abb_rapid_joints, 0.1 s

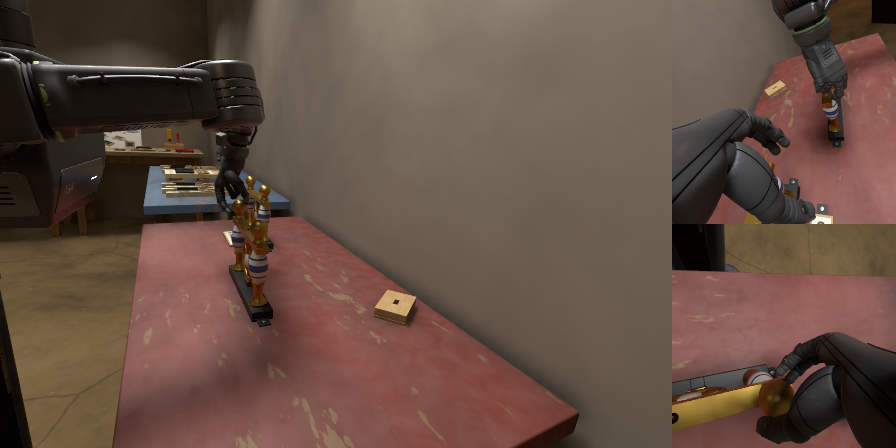R joints 99 -16 -97 75 105 -80 -49, 385 178 191, 39 -35 -85, -64 57 -53, 43, tips 13 11 105, 20 67 106, 5 68 106, -9 33 55, -18 32 50. L joints 45 100 -40 98 135 -80 -45, 370 424 277, -22 -19 -96, -64 77 0, 58, tips 12 -4 104, 20 -74 105, 5 -74 105, -8 -34 56, -18 -33 50. Torso joints 719. Camera 336 -674 386, 33 91 -27, 94 -32 7
T_ROB_R: MoveAbsJ [99.3,-15.9,-96.9,75.0,105.2,-79.9,-49.1], vmax, fine, tool0;
T_ROB_R: g_MoveTo 43.5;
T_ROB_R: Set_thumb [12.8,11.4,104.6];
T_ROB_R: Set_index [20.0,67.4,105.6];
T_ROB_R: Set_middle [5.2,67.5,105.7];
T_ROB_R: Set_ring [-8.6,33.2,55.3];
T_ROB_R: Set_little [-17.7,32.5,49.7];
T_ROB_L: MoveAbsJ [44.9,99.7,-40.0,98.1,135.4,-80.1,-44.8], vmax, fine, tool0;
T_ROB_L: g_MoveTo 57.9;
T_ROB_L: Set_thumb [12.4,-3.9,104.1];
T_ROB_L: Set_index [19.5,-74.3,105.5];
T_ROB_L: Set_middle [4.9,-74.5,105.0];
T_ROB_L: Set_ring [-8.3,-33.7,55.5];
T_ROB_L: Set_little [-17.9,-33.0,50.3];
Set_torso [719.2];

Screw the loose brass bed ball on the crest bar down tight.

T_ROB_R: MoveAbsJ [99.8,-15.2,-97.0,78.2,106.6,-82.0,-81.4], vmax, fine, tool0;
T_ROB_R: g_MoveTo 44.0;
T_ROB_R: Set_thumb [12.7,11.5,104.6];
T_ROB_R: Set_index [19.9,67.6,105.6];
T_ROB_R: Set_middle [5.2,67.7,105.7];
T_ROB_R: Set_ring [-8.7,33.3,54.7];
T_ROB_R: Set_little [-17.4,32.4,49.6];
T_ROB_L: g_MoveTo 58.3;
T_ROB_L: Set_thumb [12.6,-3.9,104.1];
T_ROB_L: Set_index [19.5,-74.1,105.5];
T_ROB_L: Set_middle [4.3,-74.0,105.2];
T_ROB_L: Set_ring [-8.4,-33.8,54.8];
T_ROB_L: Set_little [-17.5,-32.2,50.4];
